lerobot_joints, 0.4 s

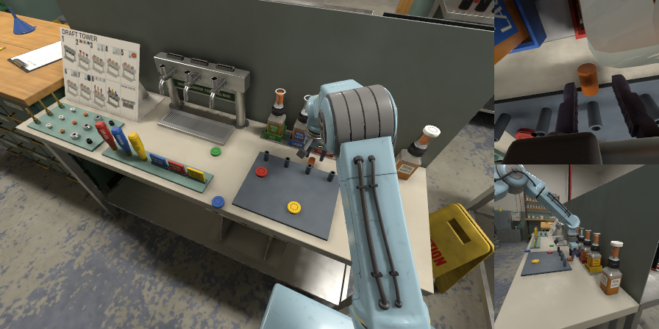R joints -35 50 -18 82 2 59 -6, 611 245 862, 0 0 -100, 3 -100 0, 37. Torso joints 488. Base. Camera 10 216 1472, 59 26 -77, 41 -91 0
{"j1.pos": -34.6, "j2.pos": 50.3, "j3.pos": -18.0, "j4.pos": 81.7, "j5.pos": 1.9, "j6.pos": 59.1, "j7.pos": -5.9, "grip.pos": 52, "t1.pos": 488.4, "forward.pos": 0.0, "left.pos": 0.0, "turn_left.pos": 0.0}

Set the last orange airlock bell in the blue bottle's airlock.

{"j1.pos": -34.1, "j2.pos": 52.7, "j3.pos": -17.5, "j4.pos": 82.1, "j5.pos": 3.7, "j6.pos": 55.9, "j7.pos": -4.7, "grip.pos": 28, "t1.pos": 488.4, "forward.pos": 0.0, "left.pos": 0.1, "turn_left.pos": 0.0}
